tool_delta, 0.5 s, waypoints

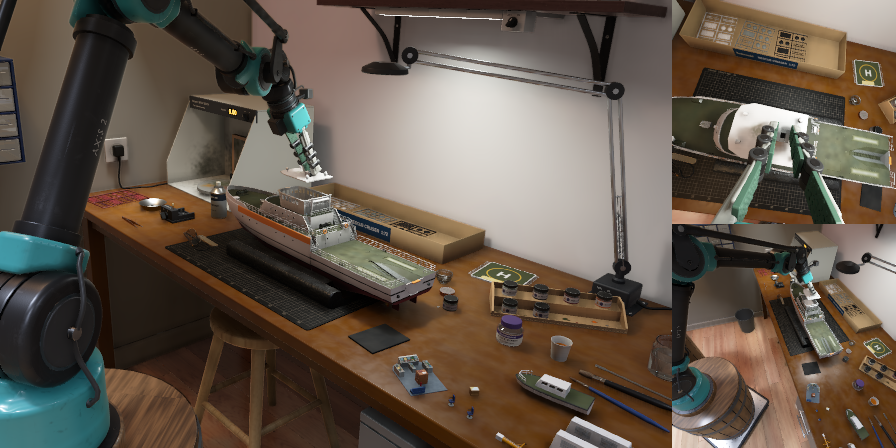R -46 321 1355, 36 87 33, 68 0 -73, 18. Camera 1280, 2 32 95, 100 -5 0

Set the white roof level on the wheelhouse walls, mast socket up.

R485501522500500500496
